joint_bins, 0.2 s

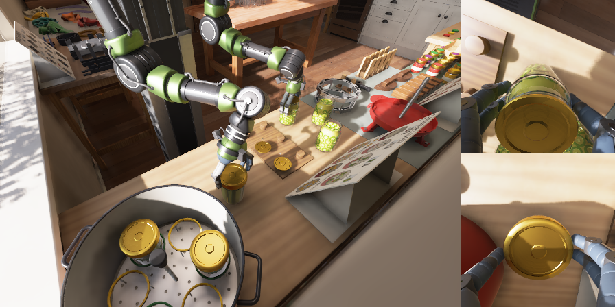R joints -27 9 84 -38 -107 -74, 475 -91 123, 0 0 -100, -7 100 0, 90, tips 0 -54 145, 12 53 146, -12 53 146. L joints 16 -18 104 -40 -85 -90, 317 361 82, 0 0 -100, -21 98 0, 73, tips 0 46 146, 12 -44 147, -12 -44 146. Torso joints 792. Base. Camera 787 -332 641, -54 41 -73, 62 79 -2

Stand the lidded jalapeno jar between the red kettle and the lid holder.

126 114 145 125 172 69 199 128 124 128 128 130 128 128 129 128 128 128 128 128 128 128 113 128 109 125 128 143 127 128 142 127 128 128 128 128
